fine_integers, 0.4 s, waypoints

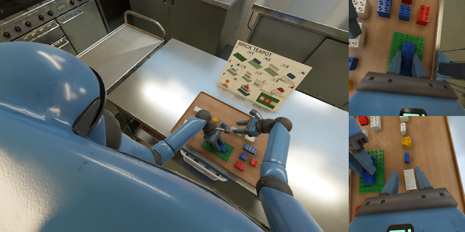R 589 -35 912, -4 63 -78, 100 6 0, 46. L 452 -1 880, 1 -59 -81, -100 -1 0, 30. Base. Camera 79 38 1696, 41 28 -87, 57 -82 0
58874,-3540,91194,-17640,-18776,-6268,4566,45150,-120,88044,18675,-18542,6128,3024,0,0,0

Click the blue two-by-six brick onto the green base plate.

59180,-3410,87617,-17548,-18842,-6234,4566,45175,-130,87919,18720,-18555,6015,2,5,21,3
